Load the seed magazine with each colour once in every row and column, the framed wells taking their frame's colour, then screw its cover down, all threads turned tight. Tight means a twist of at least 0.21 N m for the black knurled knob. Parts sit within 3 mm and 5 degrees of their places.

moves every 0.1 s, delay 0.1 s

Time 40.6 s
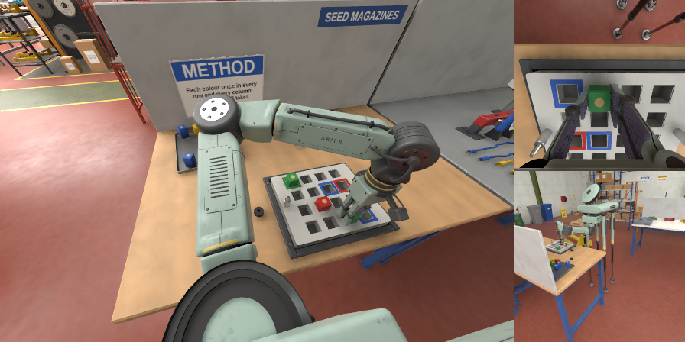C548 R568611310499600500403499477033e480552333

R500500500
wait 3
R500500500500500500510
R500500500500500500508
hold
hold
R500498500
R500493500
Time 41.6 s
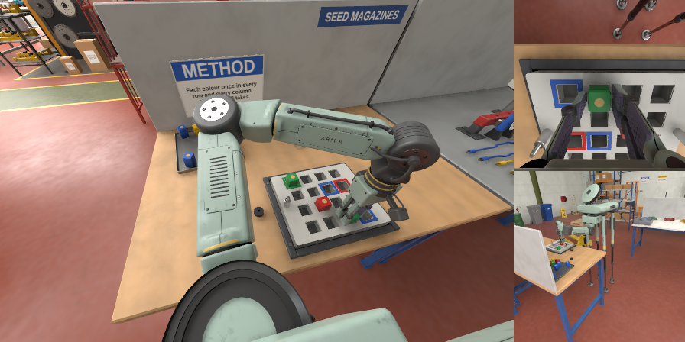C548 R568611310499600500403499477041e480552333

R499484501
R497471503
R489469508
R474478518
R461491527
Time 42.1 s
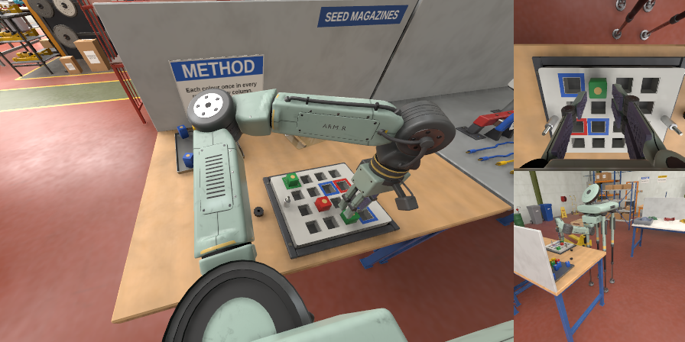C548 R566600311500600500403500477041e478549331

R456499530e453510487
R456501530
R455502531
R456501531500499500500
R455501532e461498475
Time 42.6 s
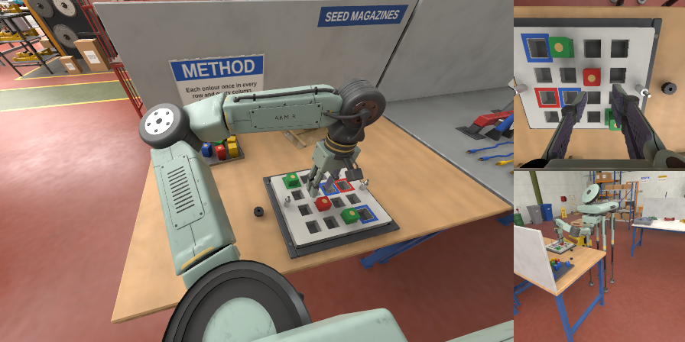C548 R543598327500600500403500477041e455554324

R456501531e466491473
R456501531e471499477
R456502531e475508481
R456502531e478497478
R456501530e481492478
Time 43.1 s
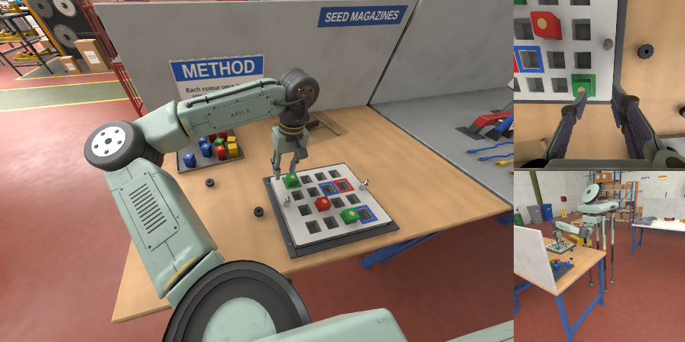C548 R519599344500600499403500476041e437556312

R457500530e484498482
R456501531501499501500e487505487
R456502531e489508490
R456501531e492507493
R456501531e494505494
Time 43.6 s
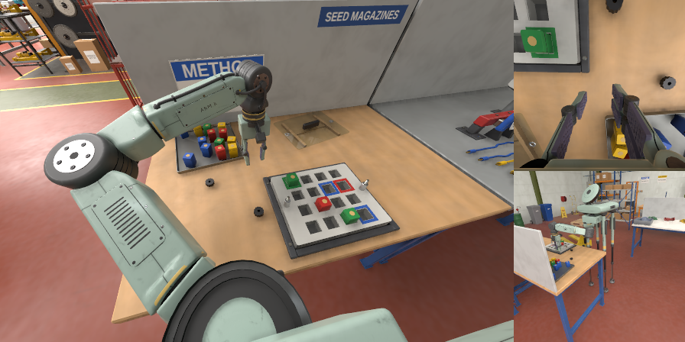C548 R498600358500600499403500475041e428556303

R457501531e496503496
R457502531e498503499
R455502532e500503501
R457501531e502503503
R456501531e505502507
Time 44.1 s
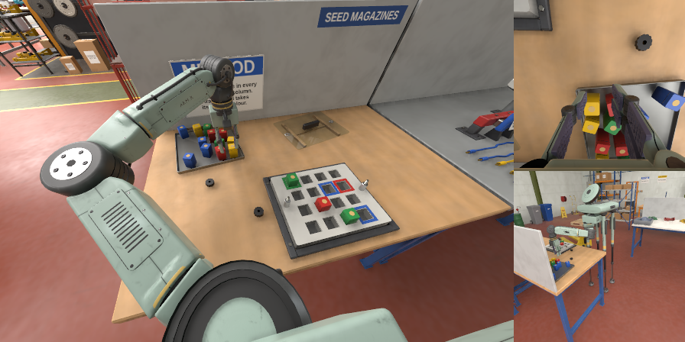C548 R472600377500600499403500475041e426559302

R457501531500499500500e508501511
R458501531e510501512
R462501528e511501512
R468502523e511500512
R479501517
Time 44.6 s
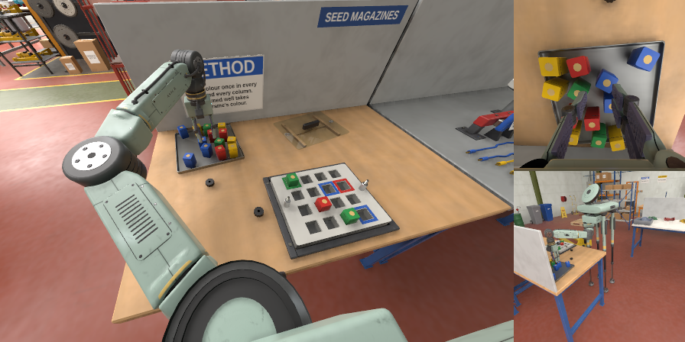C548 R451601391501600499403500474041e431560307

R488500510
R496500505501500501500
hold
hold
hold
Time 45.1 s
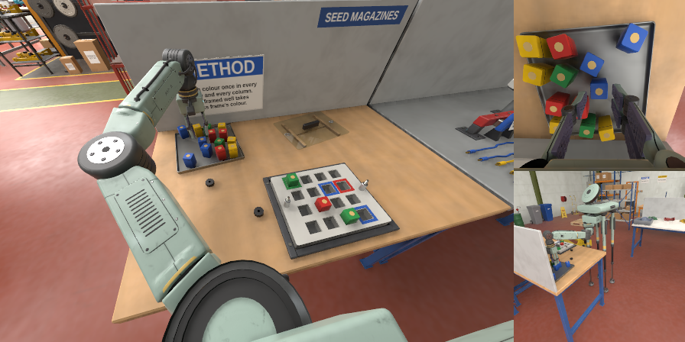C548 R442601397500600499403500474041e434560310

hold
hold
hold
R501501501
hold
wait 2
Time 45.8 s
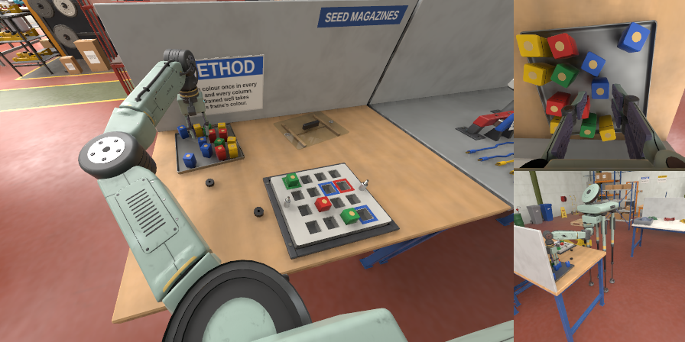C548 R443602398500600499403500474041e434560310

R500504499
R500509499
R500517500
R500521500
R500519500
R499513500
